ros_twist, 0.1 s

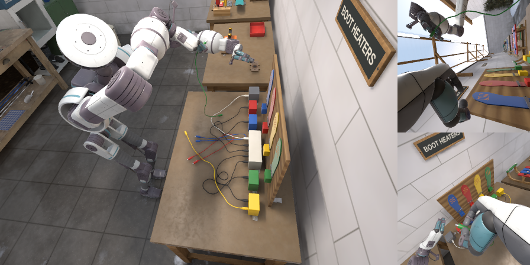R 615 174 544, 42 63 -65, 65 -71 -27, 0, tips 24 48 133, 27 74 135, 8 56 79. L 869 269 384, 81 -59 -6, 45 68 -57, 11, tips 24 -36 133, 26 -80 136, 9 -54 93. Base. Camera 802 -835 1127, -17 60 -78, 98 14 -11

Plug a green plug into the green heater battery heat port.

right_twist: {linear: {x: 0.003, y: -0.004, z: 0.001}, angular: {x: 0.00, y: 0.00, z: 0.00}}
right_gripper: {position: 0.000}
right_thumb: {thumb_x: 0.000, thumb_y: 0.000, thumb_z: 0.000}
right_index: {index_x: 0.000, index_y: 0.000, index_z: 0.000}
right_middle: {middle_x: 0.000, middle_y: 0.000, middle_z: 0.000}
left_twist: {linear: {x: 0.000, y: 0.000, z: 0.000}, angular: {x: 0.00, y: 0.00, z: 0.00}}
left_gripper: {position: 0.011}
left_thumb: {thumb_x: 0.000, thumb_y: 0.000, thumb_z: 0.000}
left_index: {index_x: 0.000, index_y: 0.000, index_z: 0.000}
left_middle: {middle_x: 0.000, middle_y: 0.000, middle_z: 0.000}
cmd_vel: {linear: {x: 0.000, y: 0.000}, angular: {z: 0.00}}
